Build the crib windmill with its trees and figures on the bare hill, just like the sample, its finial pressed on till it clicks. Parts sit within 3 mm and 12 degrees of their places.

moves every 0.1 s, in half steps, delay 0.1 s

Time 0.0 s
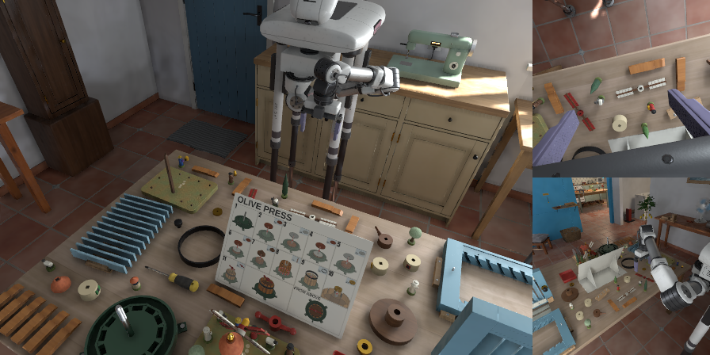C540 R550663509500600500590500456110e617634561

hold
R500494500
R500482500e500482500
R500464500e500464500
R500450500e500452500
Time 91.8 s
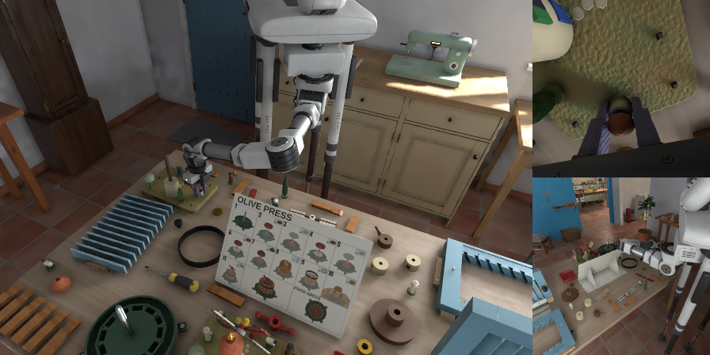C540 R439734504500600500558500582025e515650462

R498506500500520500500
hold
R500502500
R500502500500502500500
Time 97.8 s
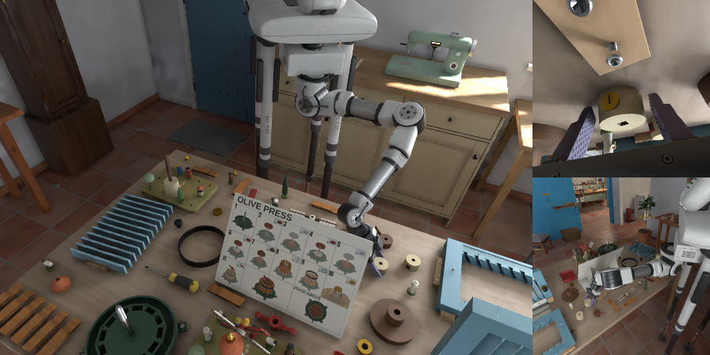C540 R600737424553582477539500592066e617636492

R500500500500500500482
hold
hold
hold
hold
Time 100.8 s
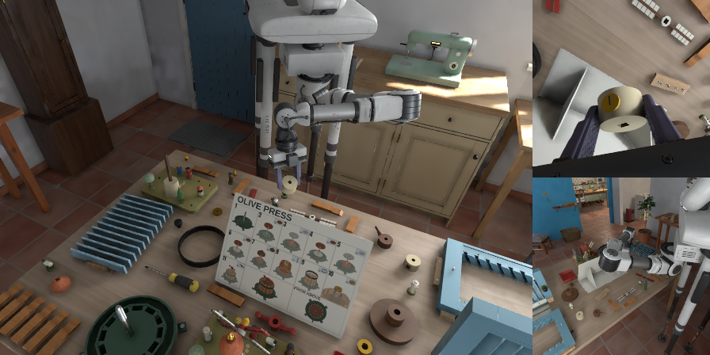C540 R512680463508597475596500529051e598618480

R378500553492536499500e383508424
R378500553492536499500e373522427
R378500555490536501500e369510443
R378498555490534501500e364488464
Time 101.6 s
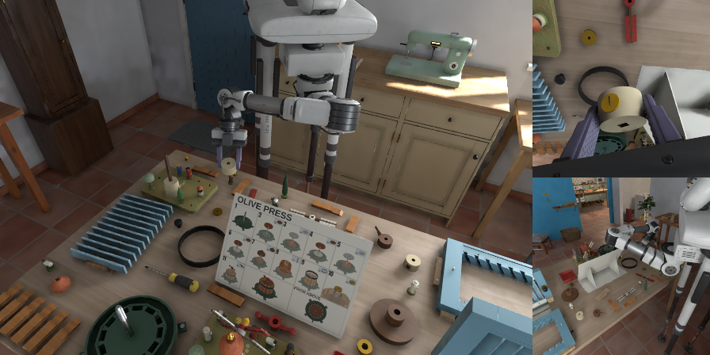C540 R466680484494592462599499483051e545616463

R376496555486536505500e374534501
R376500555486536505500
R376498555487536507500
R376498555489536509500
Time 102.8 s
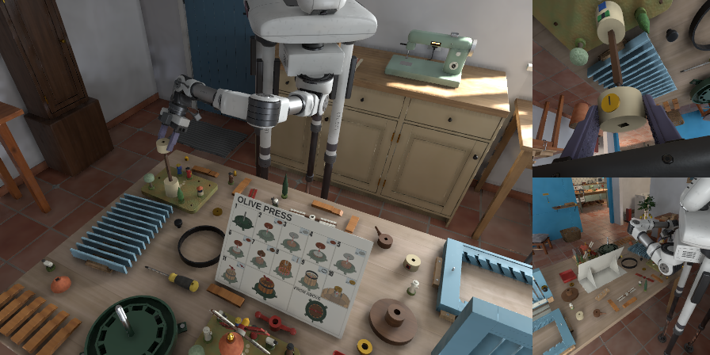C540 R410679508462582457575500434051e500620474

hold
R498514498
R496528496e494520497
R498532496e494522497
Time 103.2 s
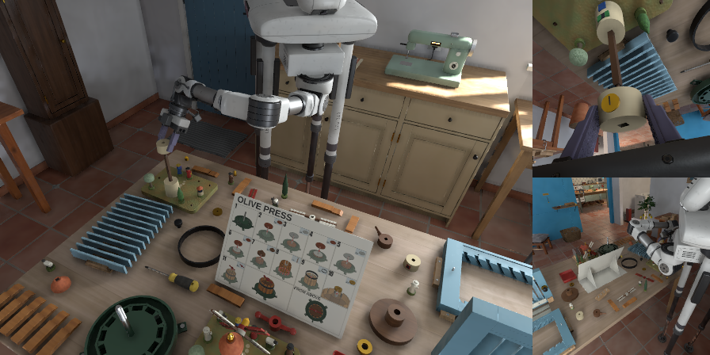C540 R410681508461582457575500434051e500622474

R500528498
R500522500
R500522502
R500514500
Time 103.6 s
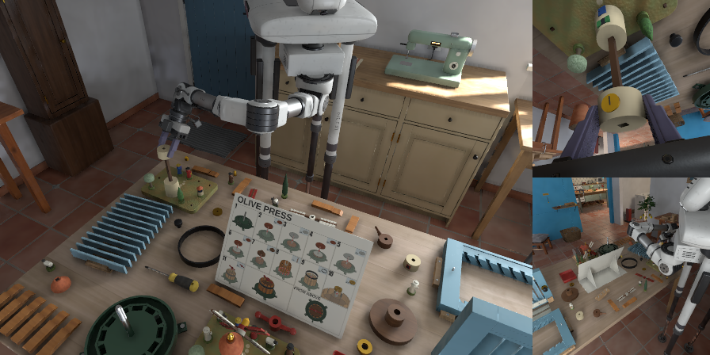C540 R410687508462582457575500434051e499625474

hold
hold
hold
hold
R500522500498498500500
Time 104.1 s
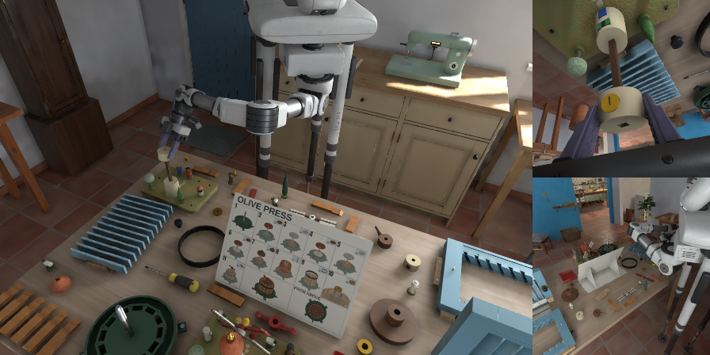C540 R410687508462582457575500434051e499625473

R500548500
R500570498
R500574498
R500578498
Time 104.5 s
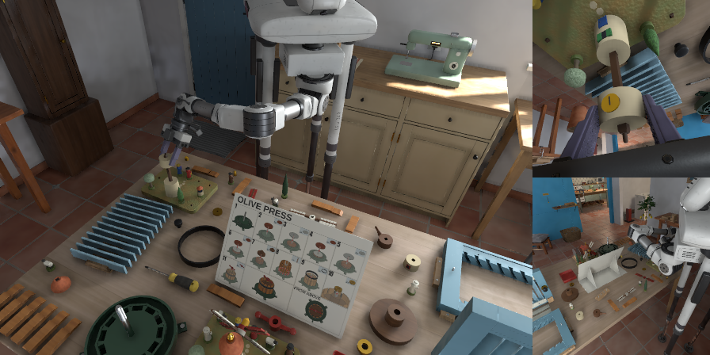C540 R410699508462581456575500434051e496631474

R500578498
R500566498
R500552498
R500538498e496530498
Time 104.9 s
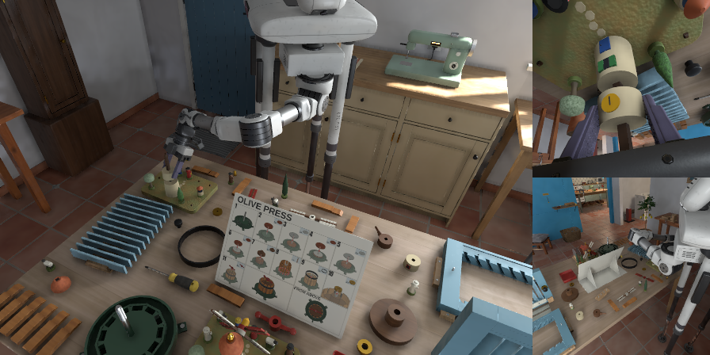C540 R410713508462581456575500434051e494638474

R500526498e498526498
R500514498e498510500
hold
hold
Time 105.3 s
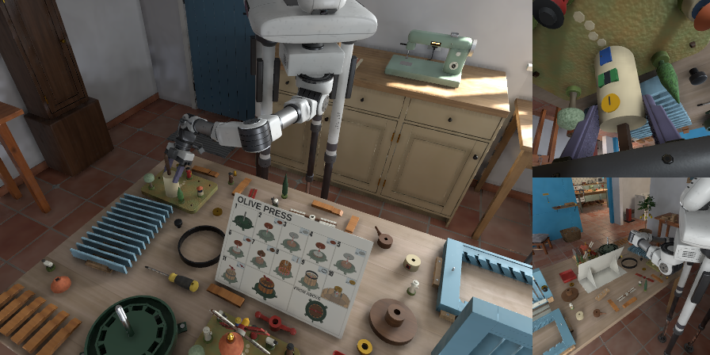C540 R410716508462581456575500434051e494640473

R500502498500500500510
hold
hold
hold
hold
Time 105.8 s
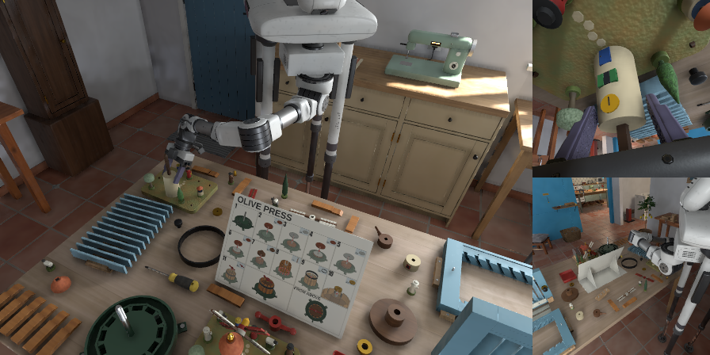C540 R410717507462581456575500434061e494641473

hold
R505478508
R511458513
R516442517
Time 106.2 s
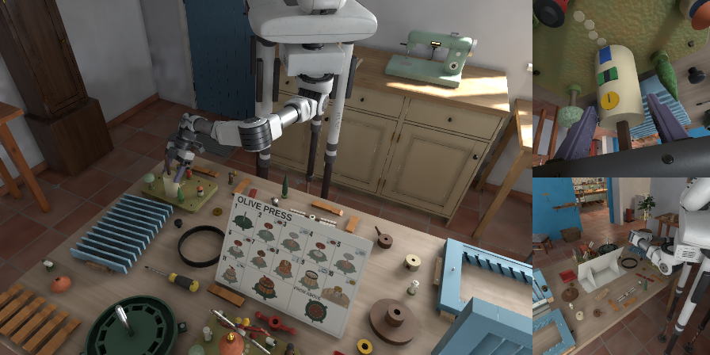C540 R411713509462581456575500434061e494638473

R514438517
R511424515
R511410511
R512404505
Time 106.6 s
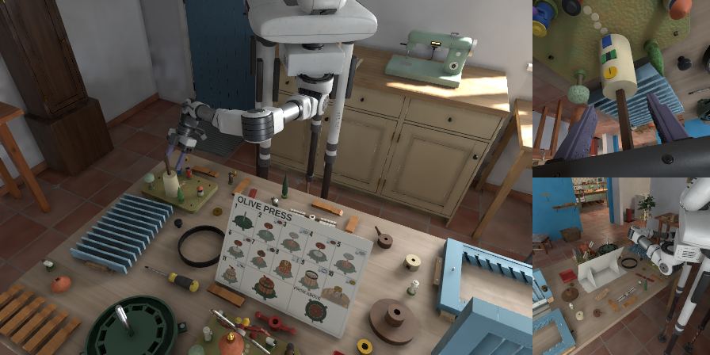C540 R413697512461581456575500434061e497629474

R516406495500496500500
R540420470500486500500e541462488
R568436446500476500500
R592458426500468500500
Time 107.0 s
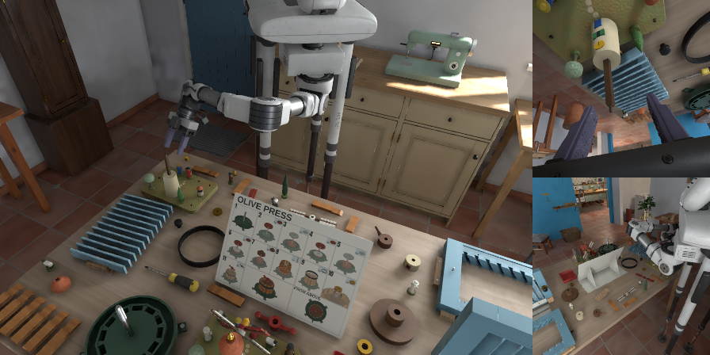C540 R421681507465581453580501441061e505621471

R603472415500464498500
R605486415500462498500
R599492421500464500500
R581498437500472500500
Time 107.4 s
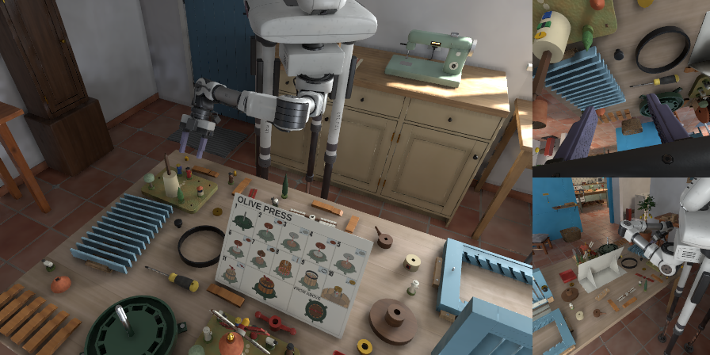C540 R442677490478582447593501462061e524616465

R560500453500480498500
R554500457500480498500e549502490
R564500450500476500500e559504491
R585500436500470500500e582504491
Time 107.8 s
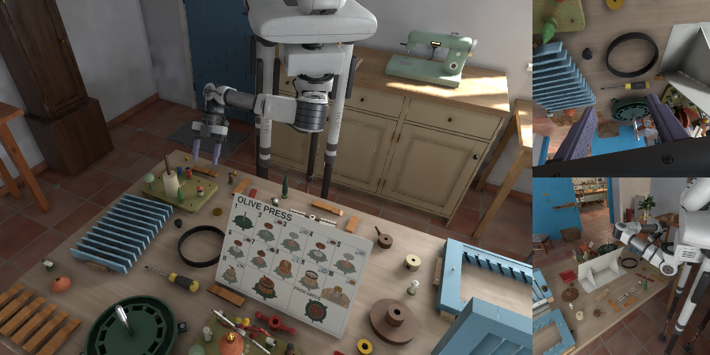C540 R454676481486582444597501477061e536616463

R604502427500466498500
R616500422500462498500
R618500425500460500500
R620500427500460500500
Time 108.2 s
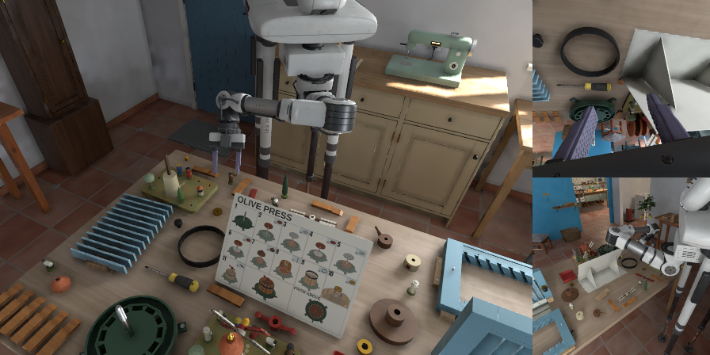C540 R477677465501582443600500502061e558616463

R620500429500460500500
R623500433500460498500e605508529
R617500442500462498500
R577500463500476500500
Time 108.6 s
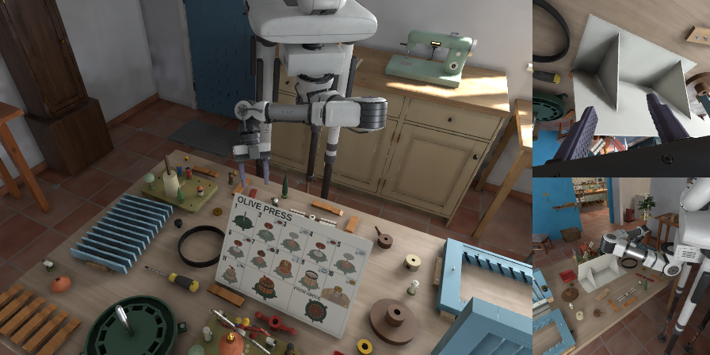C540 R501677452517582445596500529061e580618469

R531500485498490500500
hold
R496500500
hold
